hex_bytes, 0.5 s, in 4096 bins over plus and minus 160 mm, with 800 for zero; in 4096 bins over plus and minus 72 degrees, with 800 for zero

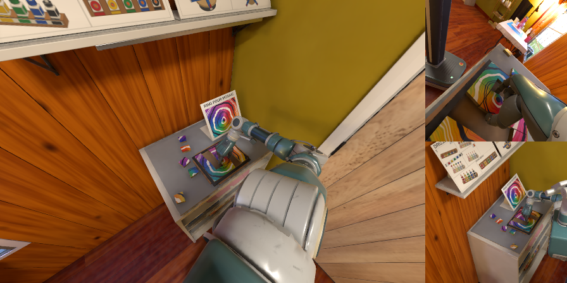R 64 664 437, -2 100 -1, -75 -2 -66, 33, tips 15 13 124, 15 78 126, 6 44 63, -10 43 56, -22 42 51. Base. Head -53 49. Camera 1557, 0 76 65, 100 0 0

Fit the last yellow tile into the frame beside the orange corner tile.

80080080080080080098D8027D38017FD8458028007EC8558027E88378017EC827800800800800800
